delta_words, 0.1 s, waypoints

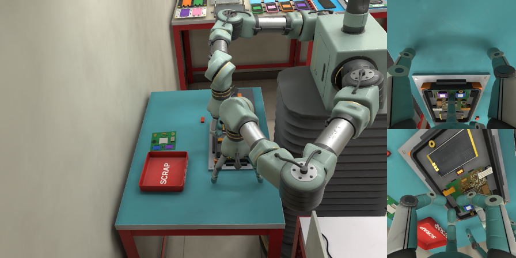R 35 760 938, 0 100 0, 45 0 -89, 22, tips 0 -19 133, 17 10 133, -16 10 133. L 68 800 795, -1 100 6, -90 2 -44, 142, tips 0 82 147, 71 -41 147, -71 -41 146. Base. Camera 825, -5 62 78, 100 9 0

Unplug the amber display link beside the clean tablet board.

R right 3 down 17 away 5 tipaway 0 open 1t500500500i500500500m500500500 L down 10 near 3 tipnear 4 ccw 1 close 8t500501500i500500500m524515507 B500500500
